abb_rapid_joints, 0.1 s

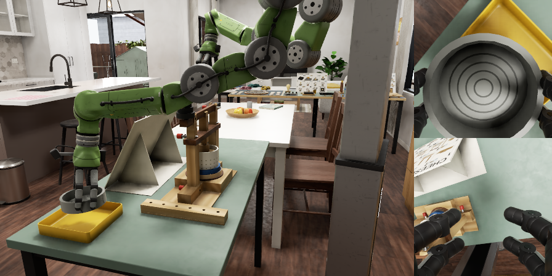R joints 13 19 82 11 131 154 -160, 581 -248 385, 1 26 -97, -3 -97 -26, 45, tips 18 -30 147, 18 30 147, -18 30 147, -18 -30 146. L joints 29 13 45 27 145 93 -89, 533 484 97, 5 18 -98, 84 -55 -6, 108, tips 19 62 148, 18 -62 147, -18 -60 147, -18 62 147. Torso joints 845. Base. Camera -184 966 479, 52 -82 -26, -85 -53 -2
T_ROB_R: MoveAbsJ [13.2,19.5,82.4,11.4,130.9,154.2,-160.0], vmax, fine, tool0;
T_ROB_R: g_MoveTo 44.7;
T_ROB_R: Set_thumb [18.5,-30.4,146.5];
T_ROB_R: Set_index [18.4,30.3,146.8];
T_ROB_R: Set_middle [-18.4,30.4,146.9];
T_ROB_R: Set_ring [-18.4,-29.7,146.5];
T_ROB_L: MoveAbsJ [29.0,12.9,44.8,27.4,144.7,92.8,-89.0], vmax, fine, tool0;
T_ROB_L: g_MoveTo 108.0;
T_ROB_L: Set_thumb [19.2,62.4,147.7];
T_ROB_L: Set_index [18.4,-61.6,146.6];
T_ROB_L: Set_middle [-18.4,-59.9,147.3];
T_ROB_L: Set_ring [-18.4,62.3,146.8];
Set_torso [845.1];
Set_base [0.0,0.0,0.0];

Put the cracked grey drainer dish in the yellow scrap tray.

T_ROB_R: MoveAbsJ [13.2,19.4,82.6,11.3,130.9,154.2,-160.1], vmax, fine, tool0;
T_ROB_R: g_MoveTo 44.5;
T_ROB_R: Set_thumb [18.5,-30.9,146.7];
T_ROB_R: Set_index [18.4,30.1,146.8];
T_ROB_R: Set_middle [-18.4,30.4,147.0];
T_ROB_R: Set_ring [-18.4,-29.5,146.5];
T_ROB_L: MoveAbsJ [27.6,17.1,38.7,27.2,147.8,86.8,-82.2], vmax, fine, tool0;
T_ROB_L: g_MoveTo 93.4;
T_ROB_L: Set_thumb [18.5,33.9,149.1];
T_ROB_L: Set_index [18.4,-15.3,144.3];
T_ROB_L: Set_middle [-18.4,-16.9,144.9];
T_ROB_L: Set_ring [-18.4,15.5,144.4];
Set_base [0.1,0.0,0.0];
